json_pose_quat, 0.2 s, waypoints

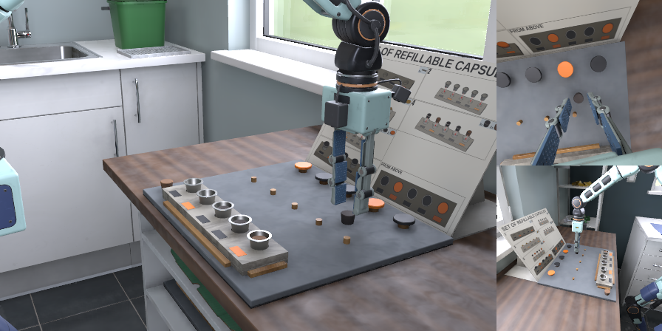R 591 -188 62, 0 0 -100, -1 -100 0, 40. Camera -34 -797 424, 53 77 -34, 82 -57 0
{"arm": {"position": [0.591, -0.188, 0.062], "rotation": [0.000, 1.000, -0.003, 0.001], "gripper": 0.040}}

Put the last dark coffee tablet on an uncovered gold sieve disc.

{"arm": {"position": [0.589, -0.187, 0.044], "rotation": [0.000, 1.000, 0.000, 0.000]}}
